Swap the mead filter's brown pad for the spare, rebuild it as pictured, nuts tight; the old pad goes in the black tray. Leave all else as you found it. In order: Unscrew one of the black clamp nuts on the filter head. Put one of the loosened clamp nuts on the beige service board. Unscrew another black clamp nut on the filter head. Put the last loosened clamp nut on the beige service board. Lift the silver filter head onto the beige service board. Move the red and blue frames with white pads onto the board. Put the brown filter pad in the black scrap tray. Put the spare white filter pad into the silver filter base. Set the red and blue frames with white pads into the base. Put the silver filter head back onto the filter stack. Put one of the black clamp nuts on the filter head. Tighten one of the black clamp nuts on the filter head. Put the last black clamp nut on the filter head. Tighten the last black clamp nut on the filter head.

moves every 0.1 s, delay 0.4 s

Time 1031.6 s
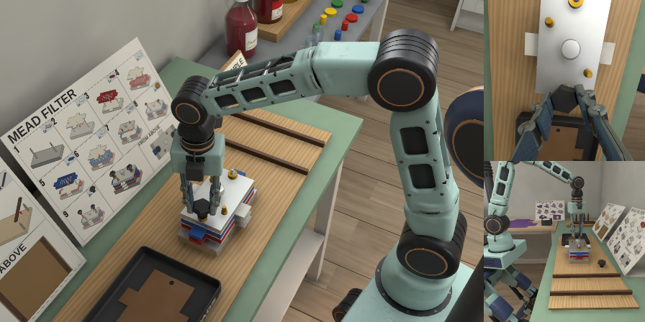C547 R481724426500600501595500470035e558619401

R499500500499558501500
R499500500499557501500
R499500500499558501500e498501492
R499500500499557501500
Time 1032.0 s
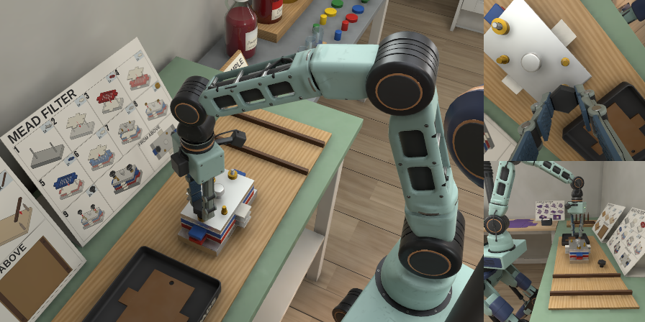C547 R481724426500600501537500407035e557619399

R499500500499556501500
R499500501499557501500
R499500501499558501500
R499500501499558501500
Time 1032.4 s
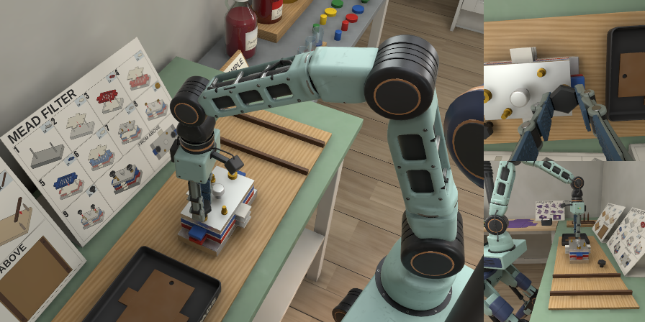C547 R481724426500600501452501412035e556619396

R499500501500557501500
R500500501500557501500
R500500501500557501500
R500501501500557501500
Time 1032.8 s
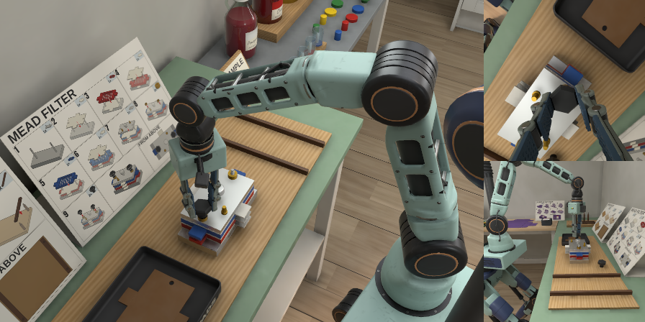C547 R481724426501600500402501480035e555619394

R500501501500558501500
R500501500500557501500
R500501500500557501500
R500501500500558501500e497501490
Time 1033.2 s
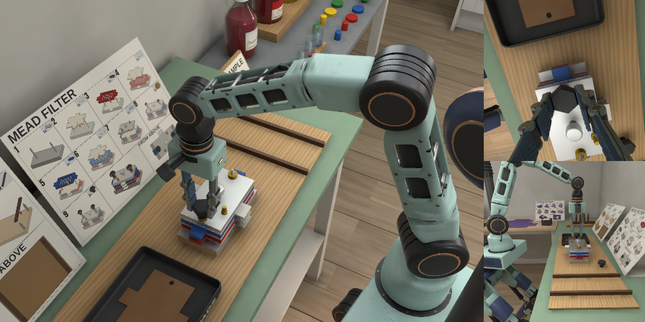C547 R481724426501600500422500562035e554620392

R500501500500553501517
R500501500500532501500
hold
R500500499500501500500
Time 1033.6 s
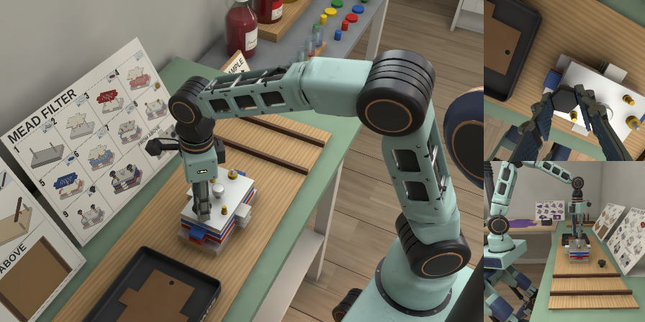C547 R481724426500600500499500600035e553620388

R500500500500500500500
hold
R500499500
hold
